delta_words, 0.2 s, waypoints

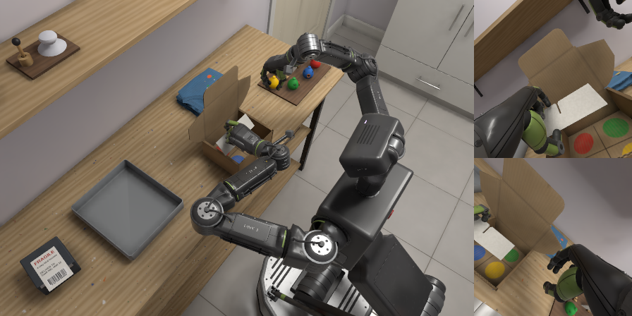R 157 992 1013, 5 100 -3, -85 6 52, 24, tips 15 27 124, 23 66 126, 6 66 125, -10 40 66, -22 39 59. L 16 1081 845, -46 78 42, 63 62 -47, 32, tips 15 -15 109, 16 -79 109, 6 -45 64, -10 -42 57, -22 -42 52. Base. Camera 2015, 2 82 57, 100 -3 0

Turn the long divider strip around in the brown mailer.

R left 62 up 5 near 74 tipnear 1 cw 2 tipright 3 open 1t500500500i500500500m500500500r500500500l501501499 L left 3 up 12 near 12 tipaway 11 cw 1 tipleft 13 close 15t501496499i501504498m500500500r501500501l501501500 B500500500
